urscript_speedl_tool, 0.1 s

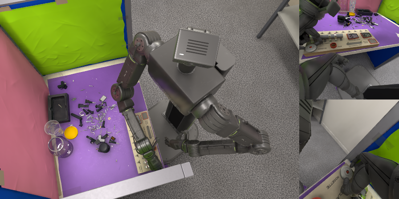R 95 1360 147, 9 100 3, 54 -2 -84, 20, tips 14 17 90, 14 62 91, 5 38 54, -8 35 48, -18 35 44. L 191 1344 302, 8 73 68, 88 -38 30, 81, tips 13 10 103, 18 -89 104, 3 -90 105, -11 -90 102, -24 -88 86. Base. Camera 1385, 4 93 36, 100 -4 0

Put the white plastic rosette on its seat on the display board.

speedl(in_tool([0.001, 0.000, 0.003, 0.00, 0.00, 0.00]), a=5) # right
rq_move(240) # right
set_thumb([0.000, 0.000, 0.000]) # right
set_index([0.000, 0.000, 0.000]) # right
set_middle([0.000, 0.000, 0.000]) # right
set_ring([0.000, 0.000, 0.000]) # right
set_little([0.000, 0.000, 0.000]) # right
speedl(in_tool([0.000, 0.000, 0.000, 0.00, 0.00, 0.00]), a=5) # left
rq_move(0) # left
set_thumb([0.000, 0.000, 0.000]) # left
set_index([0.000, 0.000, 0.000]) # left
set_middle([0.000, 0.000, 0.000]) # left
set_ring([0.000, 0.000, 0.000]) # left
set_little([0.000, 0.000, 0.000]) # left
set_base([0.000, 0.000, 0.00])
